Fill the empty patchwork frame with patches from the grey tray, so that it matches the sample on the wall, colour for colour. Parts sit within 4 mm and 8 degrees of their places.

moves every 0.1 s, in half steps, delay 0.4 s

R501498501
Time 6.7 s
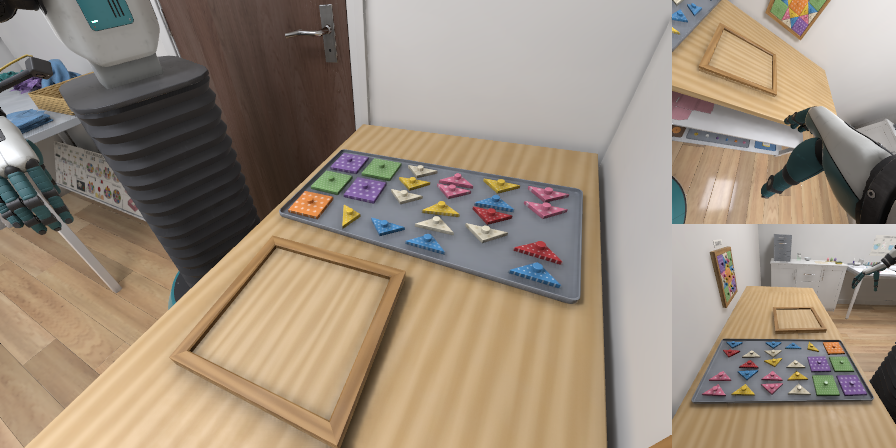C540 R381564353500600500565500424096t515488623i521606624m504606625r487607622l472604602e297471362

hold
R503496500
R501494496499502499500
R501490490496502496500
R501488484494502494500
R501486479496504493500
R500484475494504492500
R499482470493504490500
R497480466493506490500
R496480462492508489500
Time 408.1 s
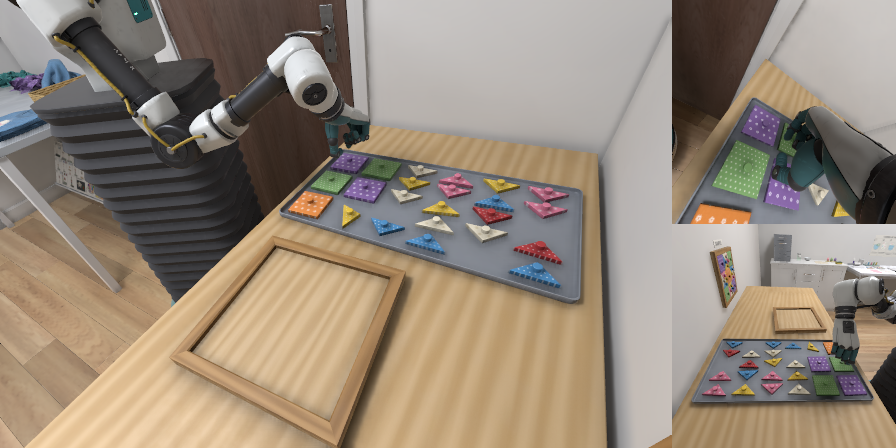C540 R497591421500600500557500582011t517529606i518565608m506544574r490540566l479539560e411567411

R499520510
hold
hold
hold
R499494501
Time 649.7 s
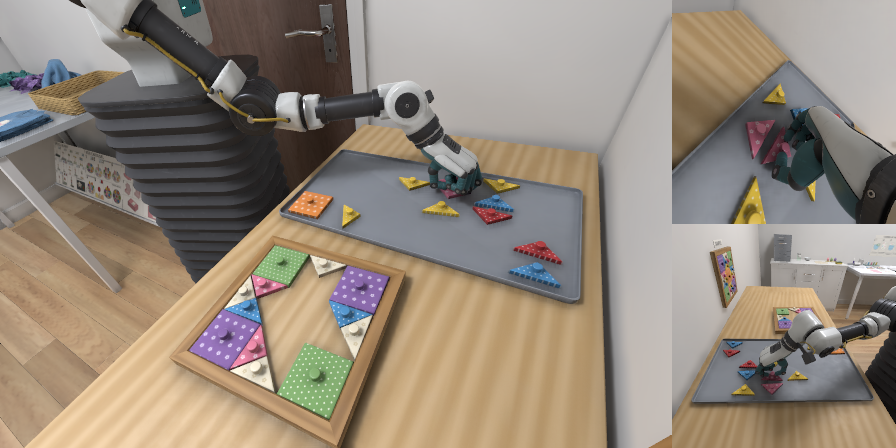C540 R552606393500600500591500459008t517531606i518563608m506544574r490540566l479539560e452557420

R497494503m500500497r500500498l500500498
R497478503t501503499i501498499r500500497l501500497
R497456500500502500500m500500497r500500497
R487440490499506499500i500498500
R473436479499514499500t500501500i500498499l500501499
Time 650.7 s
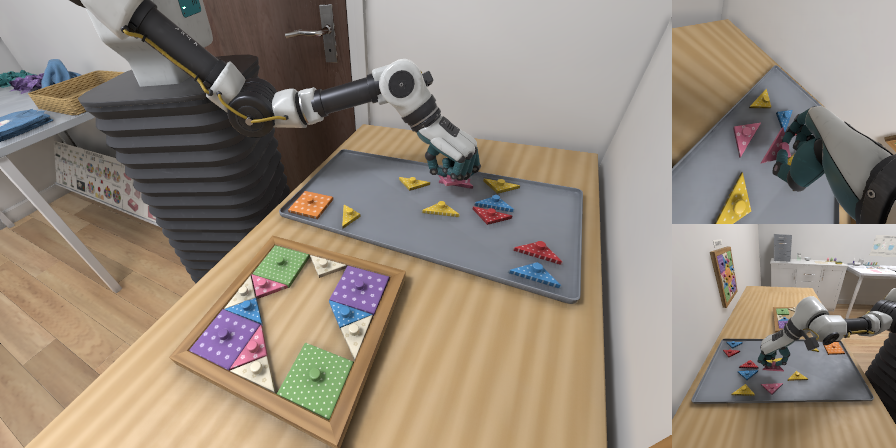C540 R548595390501600500588499453003t518533606i518558608m507544570r490540562l479540556e450558420

R436496448500540500500
R436498448500540500500
R436498448499540501500
R435496449499540501500
R435496449499542501500
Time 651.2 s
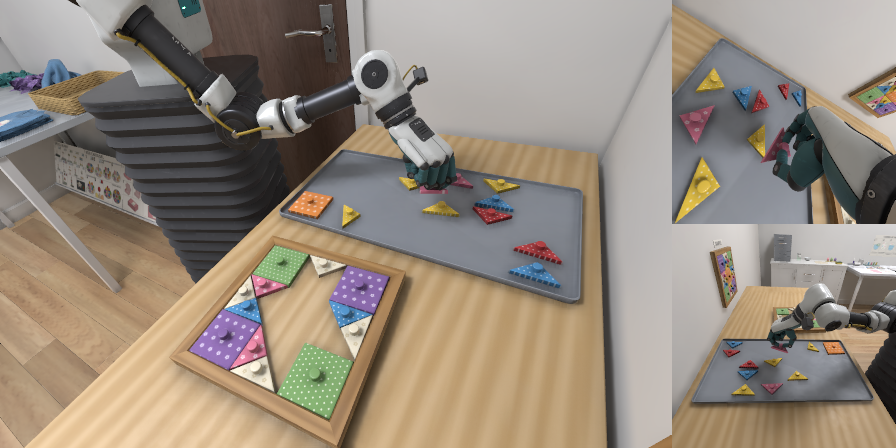C540 R533591377500600500567500426003t518533606i518558608m507544569r490541562l479540556e443564417

R436496448500542500500
R436496448500540500500
R436496448499540501500
R436496450500540503500
R436496448500540500500
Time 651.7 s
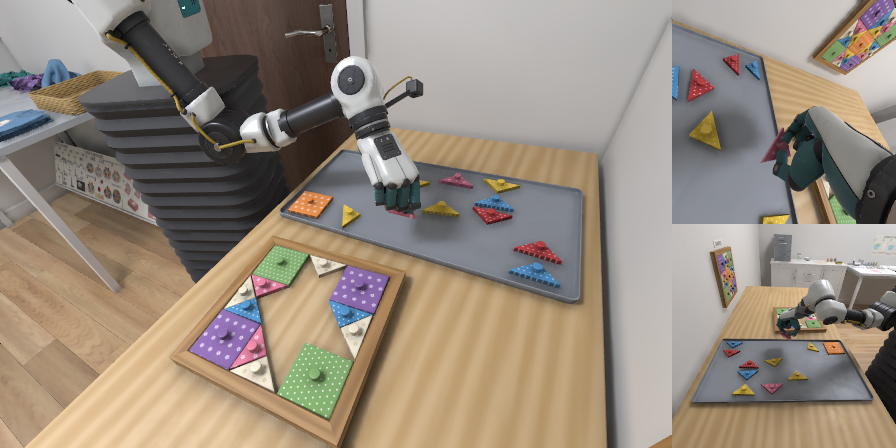C540 R517591363500600500537500407003t518533606i518558608m507544569r490541562l479540556e435568410

R436498448500540500500
R435502449499540501500
R436506450500540503500
R441518452500536500500
R446526455500530500500
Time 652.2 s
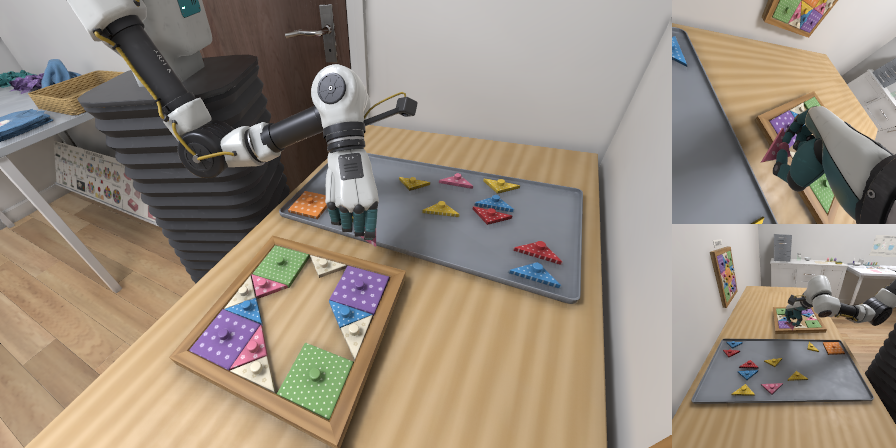C540 R501591350501600500503500400003t518533606i518558608m507544569r490541562l479540556e429569399

R460534469499518501500
R477530483499508501500
R490520496
R497504500500500500500
R499498501
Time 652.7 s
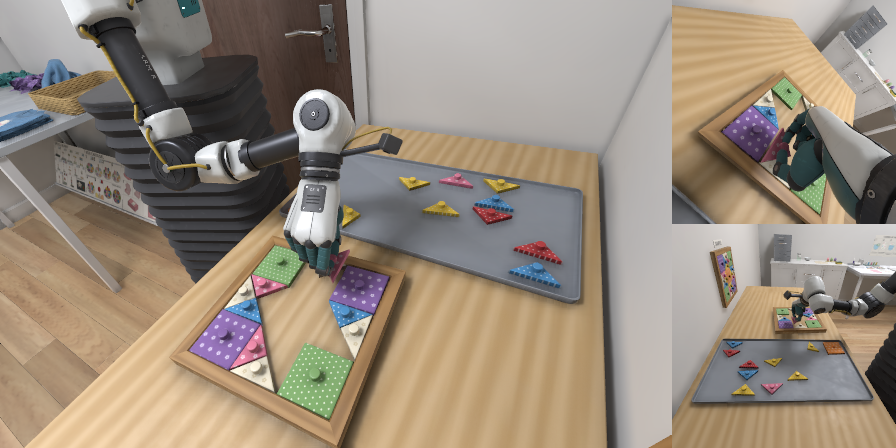C540 R487596337500600500472500404003t518533606i518558608m507544569r490541562l479540556e420568387

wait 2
R499500504500498500500
R499504504500496500500
R499508504
R500512503
R501510504
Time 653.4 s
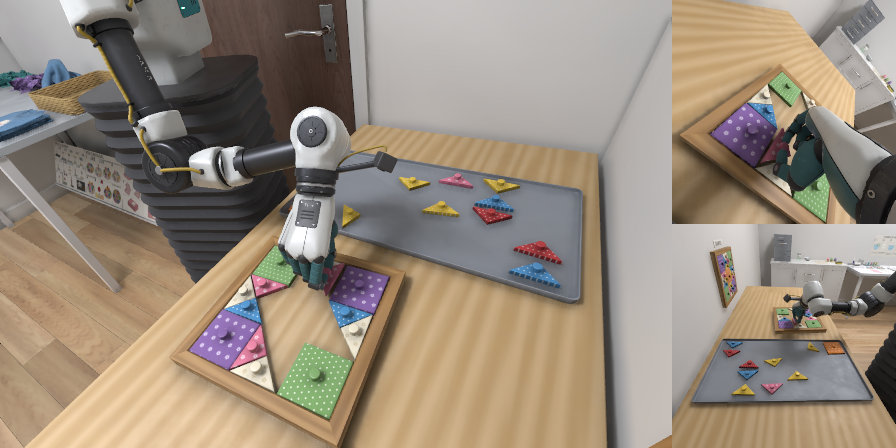C540 R485600335500600500471500404003t518533606i518558608m507544569r490541562l479540556e417568386

R503506506
R506502506
R504502504
R501500504
hold
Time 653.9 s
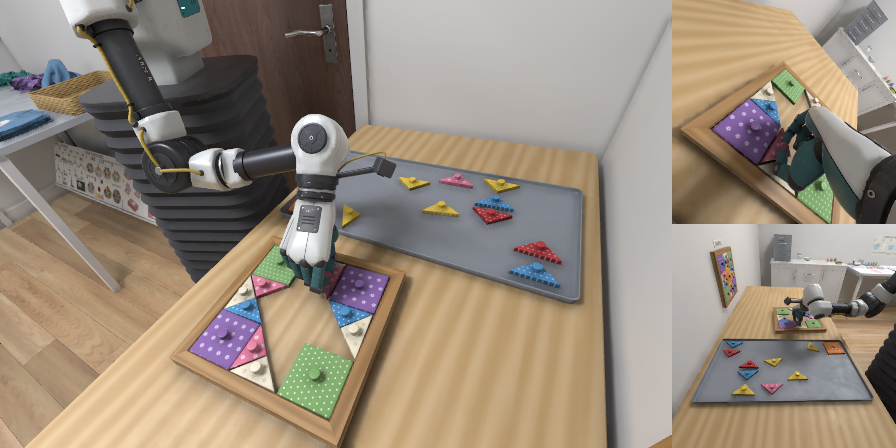C540 R485603336500600500472500404003t518533606i518558608m507544569r490541562l479540556e417569387

hold
hold
Ri500499500
Ri500499500
Rt500498500i500502500
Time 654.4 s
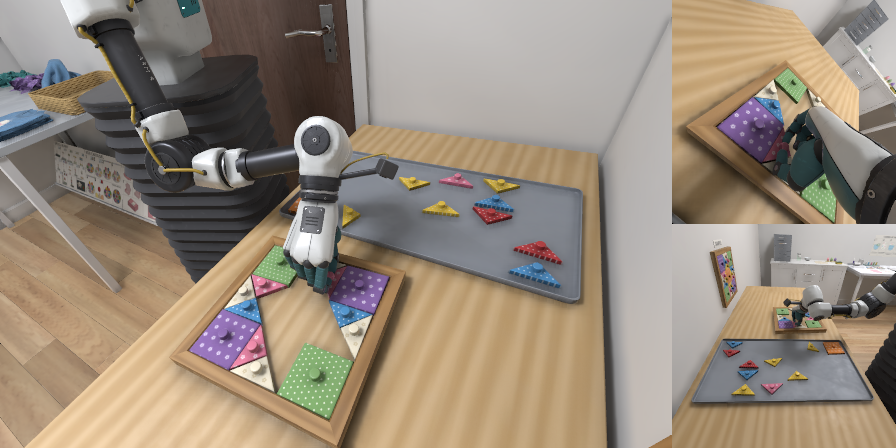C540 R486604337500600500472500404003t518533606i518558608m507544569r490541562l479540556e417569388

Rt500495501i500505500
Rt500495501
Rt500498500
Ri499502500
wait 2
Ri500501500
R499484501
R499466501
R508452508500496500500i500501500m500500502r500500501l500500501
R523444523500488500500m500500503r500500502l500500502
